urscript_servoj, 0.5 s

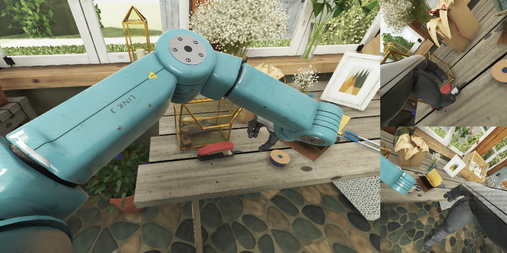R joints 142 36 -80 108 -85 100 -108, 461 -129 1179, 0 0 -100, 100 0 0, 96, tips 15 -12 123, 21 106 124, 4 106 125. L joints 120 3 -120 77 74 -93 119, 623 109 900, 6 18 -98, -66 -73 -18, 38, tips 15 -20 124, 21 -73 125, 4 -73 125. Torso joints 202. Camera 183 52 1266, 62 47 -62, 60 -80 0
servoj([2.4761, 0.6322, -1.3937, 1.8832, -1.4845, 1.7489, -1.8803]) # right
rq_move(0) # right
set_thumb([0.015, -0.012, 0.123]) # right
set_index([0.021, 0.106, 0.124]) # right
set_middle([0.004, 0.106, 0.125]) # right
servoj([2.0871, 0.0504, -2.0956, 1.3406, 1.2854, -1.6145, 2.0727]) # left
rq_move(153) # left
set_thumb([0.015, -0.020, 0.124]) # left
set_index([0.021, -0.073, 0.125]) # left
set_middle([0.004, -0.073, 0.125]) # left
set_torso([0.202])

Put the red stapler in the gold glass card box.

servoj([2.4770, 0.6318, -1.3931, 1.8828, -1.4835, 1.7499, -1.8804]) # right
servoj([1.8901, 0.1459, -2.0897, 1.2996, 0.9844, -1.5985, 2.0894]) # left
rq_move(152) # left
